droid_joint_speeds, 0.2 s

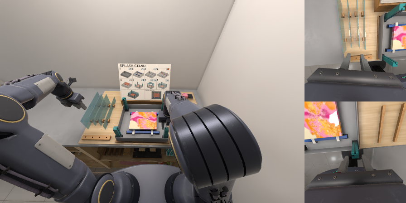R joints -77 42 -70 113 24 62 -1, 351 -88 186, -9 0 -100, -2 -100 0, 40. L joints -3 15 -33 87 -4 64 -38, 448 431 253, 15 -4 -99, -17 -99 1, 30. Torso joints 577. Base. Head 0 47. Camera 52 2 731, 68 0 -73, 0 -100 0

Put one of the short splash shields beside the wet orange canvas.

[-0.33, -0.35, -0.46, -0.27, -0.38, 0.56, 0.09, 0.64, 0.05, 0.72, 0.04, -0.53, 0.19, 0.07, 0.34, 0.73, -0.001, 0.000, 0.000, 0.00, 0.00, 0.00]
